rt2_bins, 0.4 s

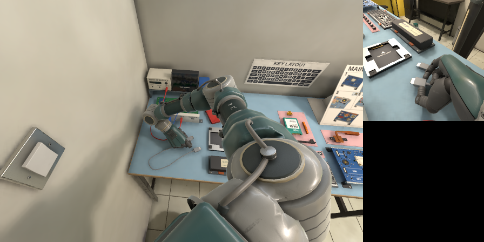R 360 -330 13, -18 -52 -83, -96 27 4, 7, tips 18 30 107, 18 61 109, 7 44 68, -10 40 60, -21 40 54. Base. Head -42 55. Camera 107 -53 719, 42 -38 -82, -67 -74 0

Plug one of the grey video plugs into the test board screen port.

0 128 128 140 128 128 128 255 128 127 128 128 129 128 128 128 127 128 129 128 128 128 127 128 128 128 128 128
